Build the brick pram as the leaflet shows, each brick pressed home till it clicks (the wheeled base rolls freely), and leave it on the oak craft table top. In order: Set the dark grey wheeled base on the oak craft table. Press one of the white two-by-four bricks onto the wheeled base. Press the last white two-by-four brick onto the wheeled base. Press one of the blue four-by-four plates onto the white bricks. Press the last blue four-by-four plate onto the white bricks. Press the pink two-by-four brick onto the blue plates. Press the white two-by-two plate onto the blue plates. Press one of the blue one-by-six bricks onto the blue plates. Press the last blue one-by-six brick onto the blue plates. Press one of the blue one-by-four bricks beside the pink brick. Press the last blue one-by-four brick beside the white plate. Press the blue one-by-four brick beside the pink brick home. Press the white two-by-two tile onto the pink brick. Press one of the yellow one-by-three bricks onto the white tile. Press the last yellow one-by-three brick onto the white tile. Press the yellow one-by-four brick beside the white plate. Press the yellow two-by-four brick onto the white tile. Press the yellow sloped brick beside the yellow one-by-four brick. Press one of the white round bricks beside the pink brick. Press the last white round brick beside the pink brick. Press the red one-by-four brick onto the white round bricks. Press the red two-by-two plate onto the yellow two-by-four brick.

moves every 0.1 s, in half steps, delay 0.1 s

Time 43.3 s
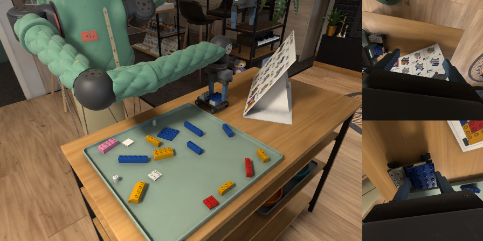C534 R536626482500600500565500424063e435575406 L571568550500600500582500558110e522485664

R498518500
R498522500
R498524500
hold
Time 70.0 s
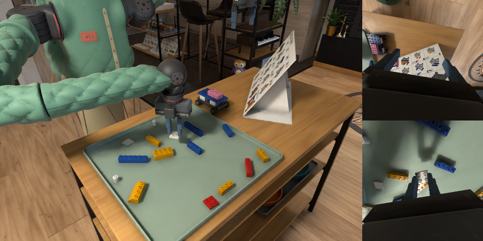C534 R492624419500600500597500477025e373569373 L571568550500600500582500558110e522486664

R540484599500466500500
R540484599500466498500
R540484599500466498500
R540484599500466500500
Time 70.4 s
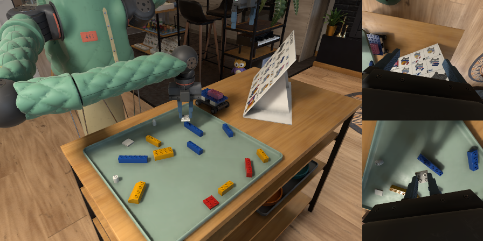C534 R502622440500600500600500502025e390568377 L571568550500600500582500558110e522486664

R542482599500466500500
R542482601502464500500
R542484601502464498500
R540484597500466498500
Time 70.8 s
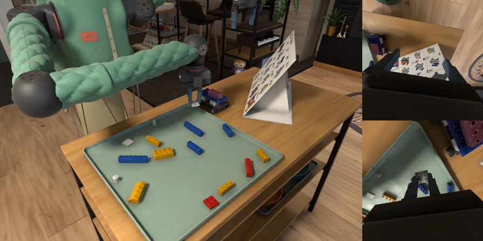C534 R511618462499600500596500529025e408567385 L571568550500600500582500558110e522486664

R538484597500466500500
R538484599500466500500
R538488593500468498500
R534490580500472498500
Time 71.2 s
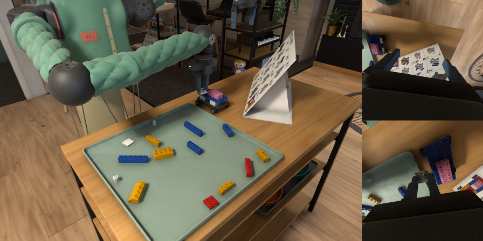C534 R520616482500600500586500551025e425565395 L571568550500600500582500558110e522485664

R523496563500478500500
R514502542500486500500
R508508523500490498500
R501506508
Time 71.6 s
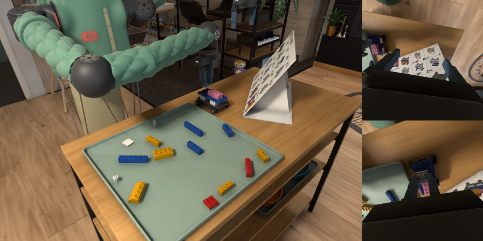C534 R525616494500600500577500563025e436564404 L571568550500600500582500558110e522485664

hold
hold
hold
R500506500
R500516498
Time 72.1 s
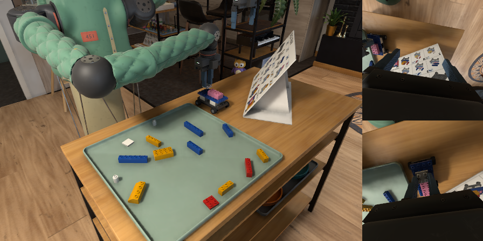C534 R525617495500600500577500564025e437565405 L571568550500600500582500558110e522485664

R500518498
R498516500
R498512500
R498508500
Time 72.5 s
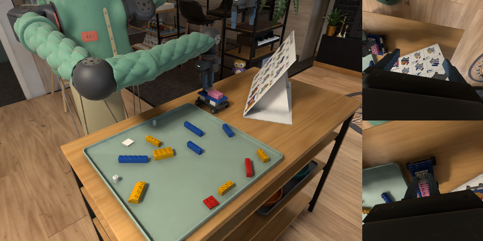C534 R526621494500600500577500564025e437567405 L571568550500600500582500558110e522485664

R498504500
R498502500
R498502500
hold
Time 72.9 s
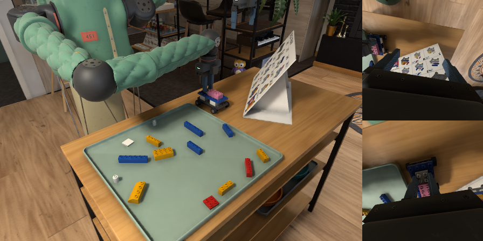C534 R526623494500600500577500564025e436568405 L571568550500600500582500558110e522485664

R496500500
R496502500
R498502502
R498504502
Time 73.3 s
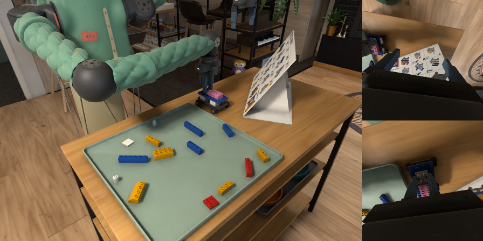C534 R526623494501600500577500564025e436568405 L571568550500600500582500558110e522485664

R498508500
R498512500
R498516500
R498514502
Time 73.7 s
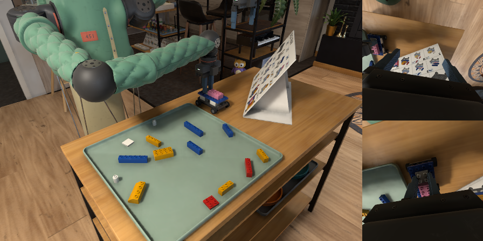C534 R526624494500600500577500564025e436568405 L571568550500600500582500558110e522486664

R496514502
hold
hold
R498506500
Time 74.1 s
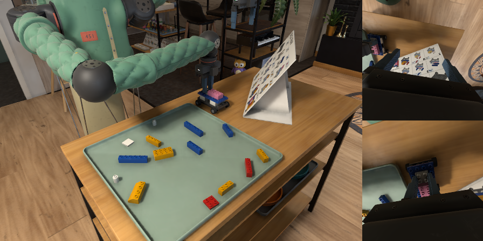C534 R526624494501600500577500564025e436568405 L571568550500600500582500558110e523486664

R498498500500498500514
R498498500500498500510
R496498502
hold
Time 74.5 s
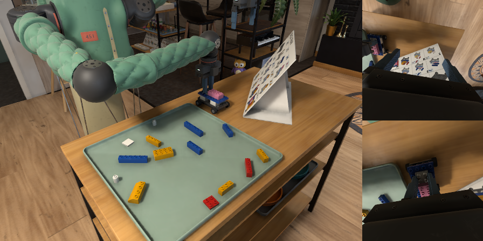C534 R526624494500600500576500565025e436568405 L571568550500600500582500558110e522486664

R496494502500500500500
R498472500
R496452498500504500500
R491452487500516500500
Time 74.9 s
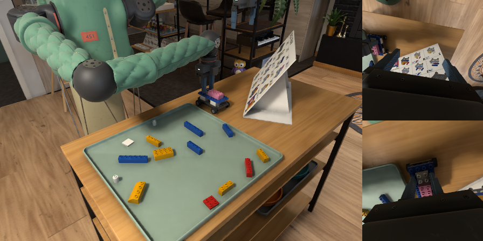C534 R526623494500600500576500565035e436567405 L571568550500600500582500558110e522485664

R487466472500530500509
R484482460500536500500e478506482
R483494454500536500523e472516479
R481502452500536500500e472512479
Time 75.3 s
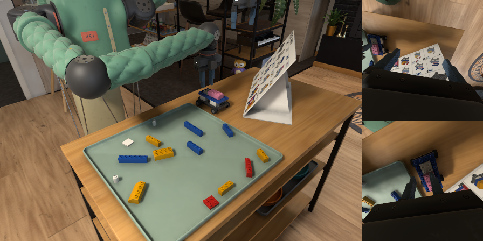C534 R524615489500600500587500550036e433564401 L571568550500600500582500558110e522485664

R481502454500536500515e472508479
R481504456500538500500e472514481
R481506456500538500515
R481508454500536500500
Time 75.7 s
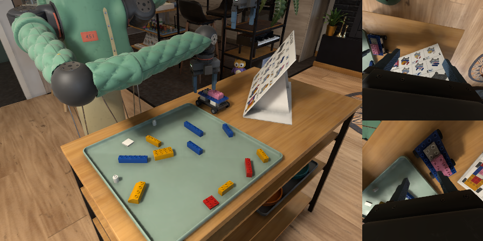C534 R521616479500600500597500524072e425566396 L571568550500600500582500558110e522485664

R481506454500536500514
R483506454500538500500
R483508456500536500508
R481510454500536500500
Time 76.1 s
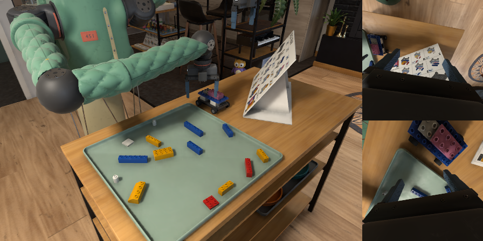C534 R517618469500600500600500496101e418568391 L571568550500600500582500558110e522485664

R481510456500536500500
R481510454500538500500
R483510456500536500500
R483510452500538500500
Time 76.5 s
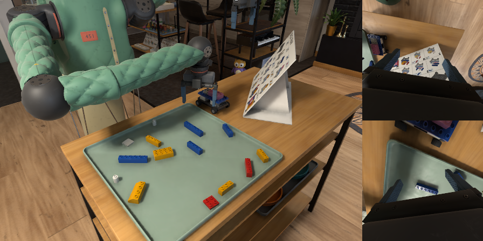C534 R514621459500600500595500470110e410571387 L571568550500600500582500558110e522485664

R483510454500538500500
R481510454498536500500
R481512456498536500500
R483514456500536500500
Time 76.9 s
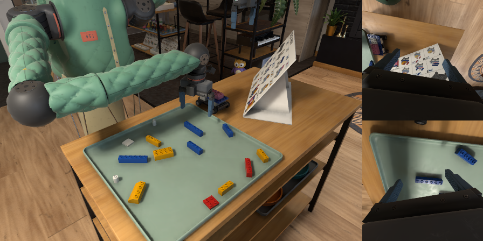C534 R510624449500600500583500444110e402573383 L571568550500600500582500558110e522485664

R484516458500536500500
R485516468500530500500
R490512481500520500500
R495506491500510500500
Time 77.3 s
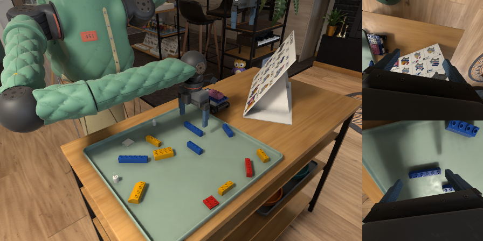C534 R508628440500600500567500425110e396576381 L571568550500600500582500558110e522485664

hold
hold
hold
R496518498
